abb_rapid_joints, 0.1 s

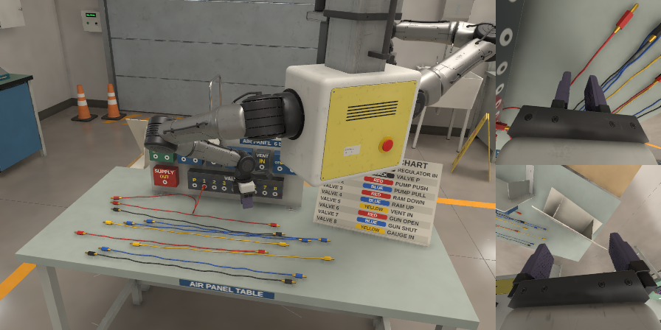R joints 8 114 8 127 119 -88 37, 326 -402 525, 0 0 -100, 0 -100 0, 94. L joints 69 34 -115 113 59 -59 -13, 362 116 80, -2 -10 -99, -98 21 0, 26. Torso joints 524. Base. Camera -764 652 828, 82 -39 -43, -42 -91 3
T_ROB_R: MoveAbsJ [8.1,114.3,8.3,126.9,119.1,-88.4,36.6], vmax, fine, tool0;
T_ROB_R: g_MoveTo 94.0;
T_ROB_L: MoveAbsJ [69.4,34.1,-115.3,112.8,58.7,-59.4,-12.8], vmax, fine, tool0;
T_ROB_L: g_MoveTo 26.0;
Set_torso [523.8];
Set_base [0.0,0.0,0.0];

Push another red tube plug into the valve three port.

T_ROB_R: MoveAbsJ [8.2,114.3,8.3,126.9,119.2,-88.5,36.6], vmax, fine, tool0;
T_ROB_L: MoveAbsJ [69.7,29.9,-117.6,114.4,56.9,-60.5,-15.3], vmax, fine, tool0;
Set_base [0.0,-0.1,0.0];
